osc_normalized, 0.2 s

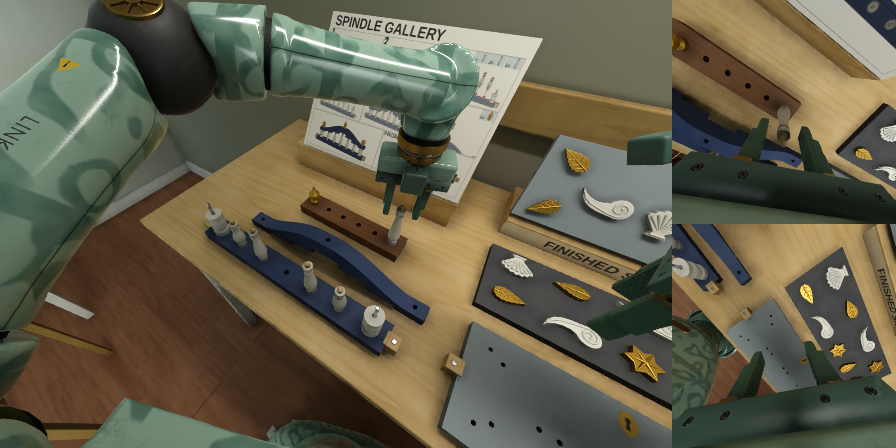R 350 -244 208, 1 0 -100, 75 -66 1, 56. L 524 -34 124, 0 0 -100, -2 -100 0, 42. Base. Head 13 50. Camera 194 17 450, 63 14 -76, 22 -98 0

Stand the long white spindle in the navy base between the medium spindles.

[0.000, 0.000, 0.000, 0.000, 0.000, 0.000, -0.02, -0.001, -0.002, -0.050, 0.000, 0.000, 0.000, 0.23, 0.000, 0.000, 0.000, 0.000, 0.000]
